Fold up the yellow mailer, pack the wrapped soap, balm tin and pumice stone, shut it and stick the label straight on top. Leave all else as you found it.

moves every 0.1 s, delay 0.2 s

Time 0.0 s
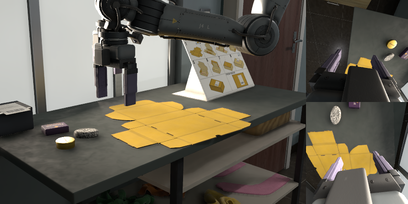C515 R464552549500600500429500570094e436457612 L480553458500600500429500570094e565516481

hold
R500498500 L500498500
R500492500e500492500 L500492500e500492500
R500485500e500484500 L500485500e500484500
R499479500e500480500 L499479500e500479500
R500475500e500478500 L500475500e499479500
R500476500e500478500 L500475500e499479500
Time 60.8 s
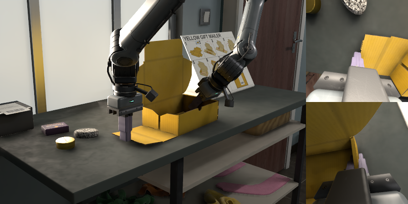C515 R538590571450575543565500576014e597481597 L482590496501600501565498576000e524478442

L512486511512500490500
L509493507
L505499503502500498500
hold
hold
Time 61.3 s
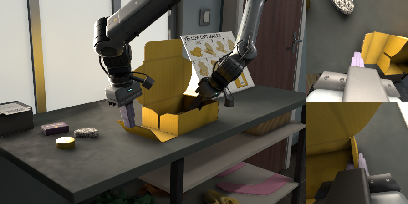C515 R538590571451575543565500576014e597481597 L486583499515597517564477574000e525478442

L495508492505501495500
L488516483509501492500
L488522485508500493500
L495524492506500494500
L501516501508500492500
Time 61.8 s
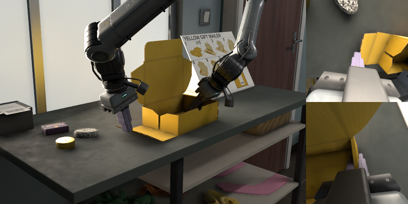C515 R538590571450575543565500576014e597481597 L482589495523594527562465570000e517480445

L507504506509500491500
L511495512506500495500
L516493516502500498500
L523497522
L526501525
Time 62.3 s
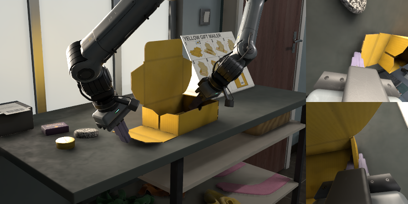C515 R538590571451575543565500576014e597481598 L483591497531588537557452566000e512481449

L518496517
L518493517500500499540
L510483510500500500540
L507478506500500501540
L508479507500500500540
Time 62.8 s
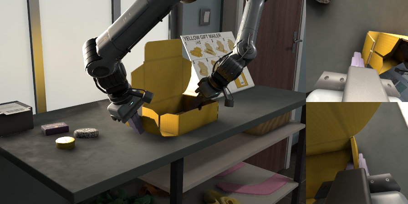C515 R538590571450576543565500576014e597481597 L493587508533587537557450566000e520482449

L508482508500500500540
L510486511500500500540
L513489513500500500528
L516492516
L518496519
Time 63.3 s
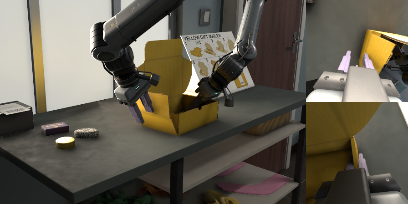C515 R538590571450576543565500576014e597481597 L498578514532587537557451566060e525481446

L517501518498500501500
L515505516496501503491e515504509
L515505516495501505500
L516504516494500506500
L513504512491500508500
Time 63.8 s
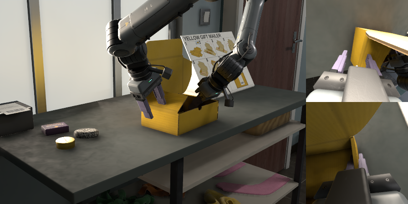C515 R538590571451576543565500576014e597481597 L505578522529590533559456568059e532483450

L508506508489500510500
L501508507492499514500
L495510505496498517500
L492510502499497519500
L491509500500497518500
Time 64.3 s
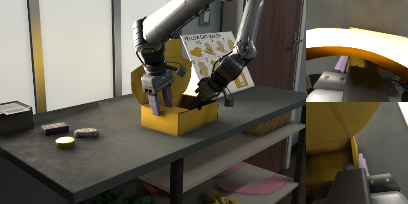C515 R538590571451576543565500576014e597481597 L509580529510597520565478573051e536482448

L492506498501498515500
L493505499502499512500
L494505498503499511500
L494505499503499511500
L494506500503500514500
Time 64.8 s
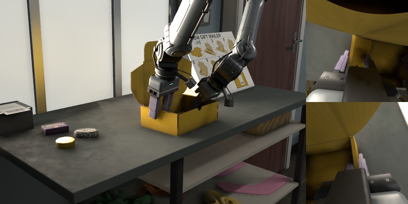C515 R538590571451576543565500576014e597481597 L506584529483596522566495575051e531480444

L494507501505500517500
L496507500506500518500
L497506500505501519500
L497505500505501518500
R501506500502499502500 L496503499505501516460
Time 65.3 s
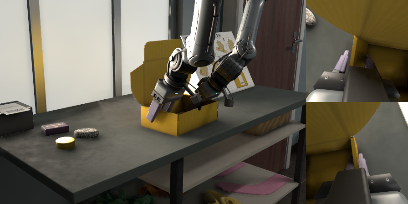C515 R538590571451576543565500576014e597481597 L504587530456585530566507575051e535482449

L495502496502501510460
L495501494500500503460
L495500495501500500460
L496500495501500499490
L499501499503500497490
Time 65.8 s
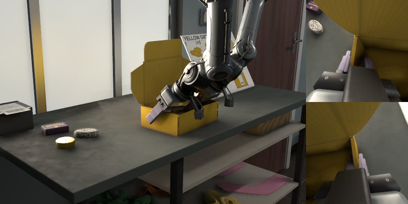C515 R538590571451576542565500576014e597481597 L502588529442573536565515574029e537483451

L501502500505499495492
L501502500506499494493
L501502499506500494493e489497492
L500500499504500496474
hold
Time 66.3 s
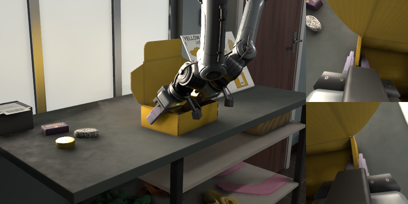C515 R538590571451576542565500576014e597481597 L501588529449574543566502575026e533481447

hold
hold
hold
hold
L501500500500501499510
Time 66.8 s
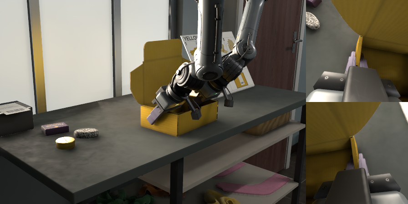C515 R538590571451576542565500576014e597482597 L501588528450574544565499576013e532481447

L501500500500501499509
hold
hold
hold
hold
L498500497497500503510
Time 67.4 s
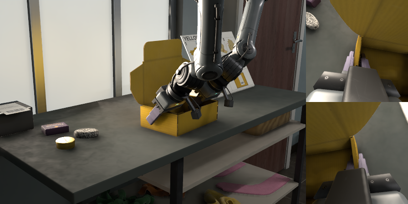C515 R538590571451576542565500576014e597482597 L501588529450575545566499575022e532481446

L496500495491500508500
L495501495487500511500
L494502494486499513500
L496503495489499510500
L496505494493500505500
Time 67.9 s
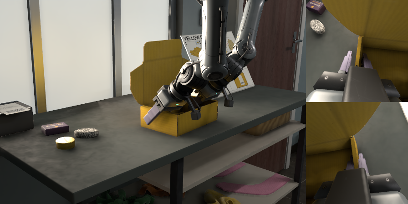C515 R538590571451576542565500576014e597482597 L500588527438572532564523573033e536484452

L496507494497500502500
L496509493
L496510494
L496511494
L495513494
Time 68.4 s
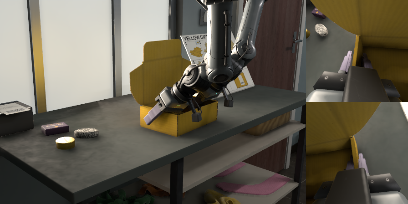C515 R538590570451576542565500576014e597482597 L500589527438572530564526572033e538485455

L495514494
L495514494
L495514494
L496510496503499502500
L498504498509499497500
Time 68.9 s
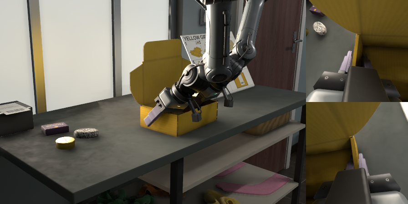C515 R538590570450576542565500576014e597482597 L500590527440574529565524572033e537485455

L499500501513499494500
L500497501515500492500
L500497501513500494500
L500499500507501497500
hold
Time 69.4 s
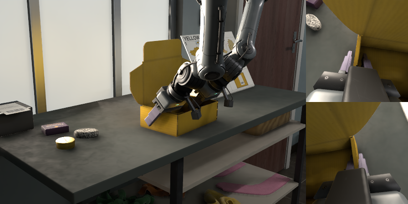C515 R538590570451576542565500576014e597482597 L500589528449575541565503576032e533482448

hold
hold
hold
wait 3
L499499497495500505500
L496498494490500510500
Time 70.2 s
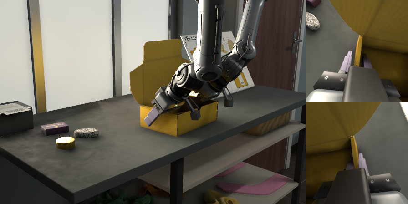C515 R538590571451576542565500576014e597482597 L501589528450575543566501575032e533481447

L496499494487500511500
L496502494487500511500
L495504493491499508500
L495507493
L494509492
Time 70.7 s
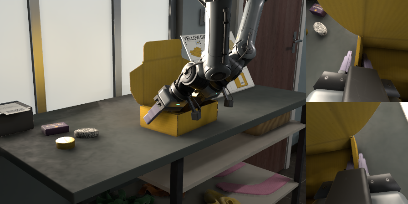C515 R538590571451576542565500576014e597482597 L500588527437572530564525573033e538484454

L494510492
L494511492
L494512492
L494514492
L494515492
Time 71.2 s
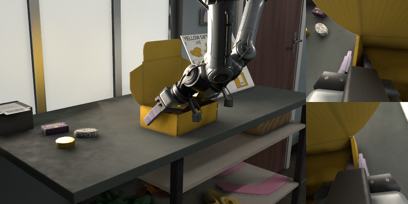C515 R538590570451576542565500576014e597482597 L500589527438572530564525573033e538485455

hold
L494514493500500503500
L496508496505500499500e492501499
L498502498511499495500
L498498500514499493500
